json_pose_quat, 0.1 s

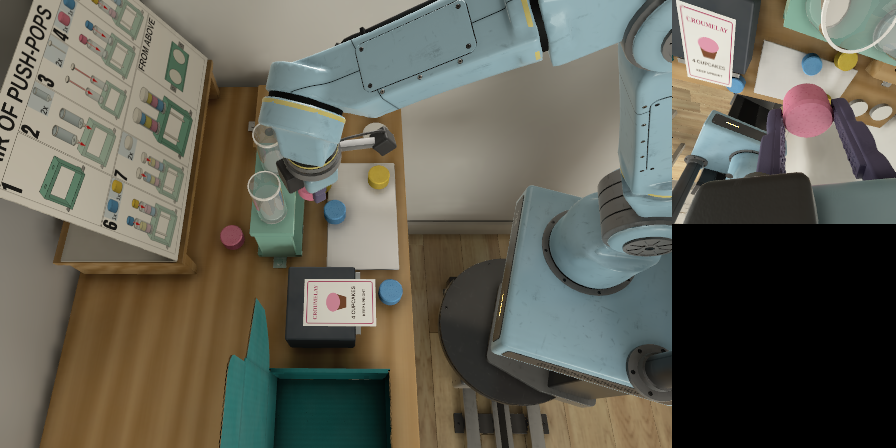R 519 136 231, 0 0 -100, 72 -69 0, 38. Base. Camera 393 413 813, 14 -37 -92, -96 -30 -2
{"arm": {"position": [0.519, 0.136, 0.231], "rotation": [0.001, 0.919, 0.394, -0.001], "gripper": 0.038}, "base": [0.000, 0.000, 0.000]}

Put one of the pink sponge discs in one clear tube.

{"arm": {"position": [0.561, 0.144, 0.245], "rotation": [0.001, 0.919, 0.395, -0.001], "gripper": 0.035}}
